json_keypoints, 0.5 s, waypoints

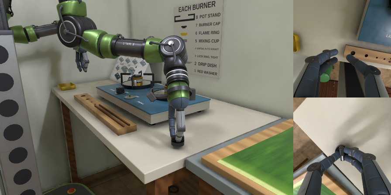R 187 -629 858, 0 0 -100, 65 76 0, 7, tips 0 -12 145, 12 11 146, -12 11 146. L 290 91 972, 0 0 -100, -9 -100 0, 20, tips 0 19 145, 12 -18 147, -12 -18 147. Base. Camera -264 -991 1131, 65 71 -27, 73 -69 -3
{"right": {"points": [187.3, -629.0, 978.2, 178.6, -639.2, 858.2, 195.8, -619.0, 858.1], "thumb": [0.0, -12.2, 144.7], "index": [11.5, 11.5, 146.5], "middle": [-11.5, 11.5, 146.4]}, "left": {"points": [289.4, 90.8, 1092.2, 287.9, 70.5, 972.3, 291.4, 110.6, 972.2], "thumb": [0.0, 19.0, 145.3], "index": [11.5, -18.4, 147.2], "middle": [-11.5, -18.3, 146.9]}, "base": [0.0, 0.0, 0.000]}

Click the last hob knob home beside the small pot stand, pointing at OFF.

{"right": {"points": [248.0, -549.2, 1046.8, 242.7, -557.1, 926.8, 254.3, -540.8, 926.9], "thumb": [0.0, 2.0, 138.1], "index": [11.5, -0.3, 141.4], "middle": [-11.5, -0.1, 141.3]}, "left": {"points": [289.1, 91.2, 1092.3, 287.7, 70.9, 972.3, 291.2, 110.9, 972.2], "thumb": [0.0, 18.4, 145.3], "index": [11.5, -18.1, 147.1], "middle": [-11.5, -18.0, 146.8]}, "base": [0.0, 0.1, 0.000]}
